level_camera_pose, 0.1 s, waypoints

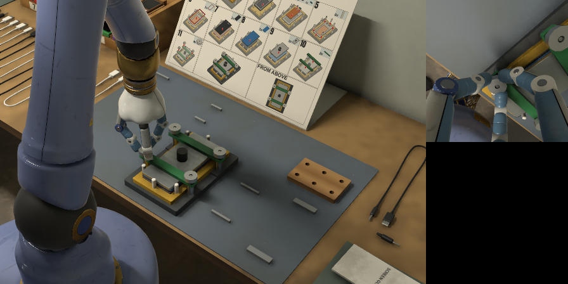R -118 801 913, 0 100 0, 93 0 -36, 18, tips 0 -16 145, 16 1 144, -12 14 146. Base. Camera 865, 1 65 76, 100 -2 0
R470700478500600500593500464018t500500500i500500500m500500500 B500500500

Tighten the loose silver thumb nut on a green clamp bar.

R471700478500600500587500451002t501519490i472509487m514468482 B500500499
